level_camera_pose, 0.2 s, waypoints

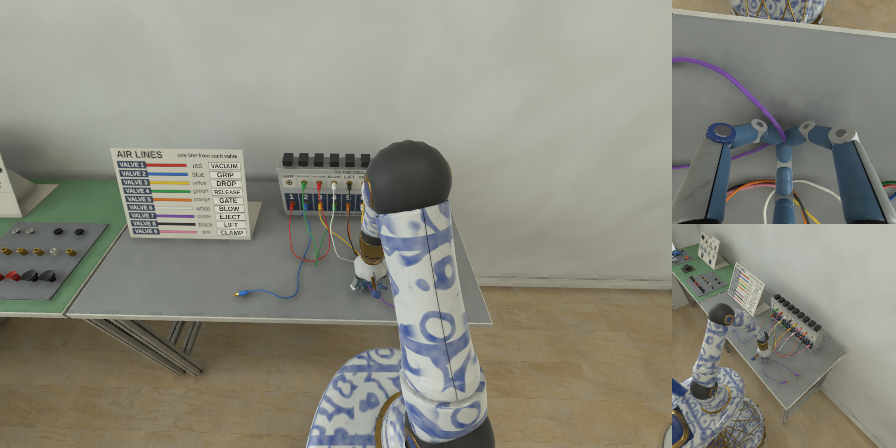R 94 733 412, 0 100 -1, -90 0 44, 0, tips 0 -9 132, 5 5 132, -7 4 133. Base. Head 0 48. Camera 1593, 0 74 67, 100 0 0
R523683353500600499410500544000t500500500i500500500m500500500 B500500500 E500500

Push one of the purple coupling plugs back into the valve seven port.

R523683353500600499410500544029t500486501i516507500m486508499
